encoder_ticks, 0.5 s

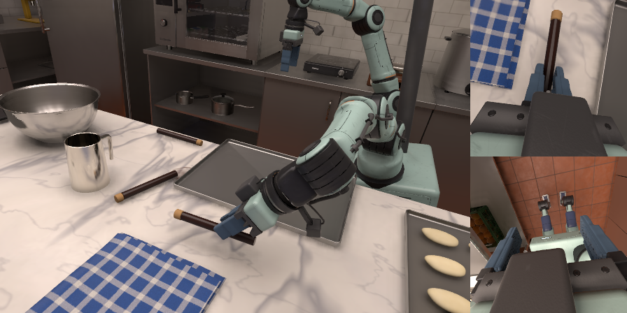R joints -46 20 2 72 -21 95 45, 296 27 198, 0 0 -100, 0 -100 0, 94. L joints 77 37 -13 37 56 83 -87, 169 764 58, 64 3 -77, 5 -100 0, 17. Torso joints 255. Camera -8 1160 448, 35 -80 -49, -90 -43 7
1523,2280,2065,2872,1809,3134,2565,94,2929,2465,1900,2464,2684,2996,1057,17,255

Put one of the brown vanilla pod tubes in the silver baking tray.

1523,2280,2065,2872,1809,3134,2565,94,2801,2156,1913,2951,2618,2824,963,13,255
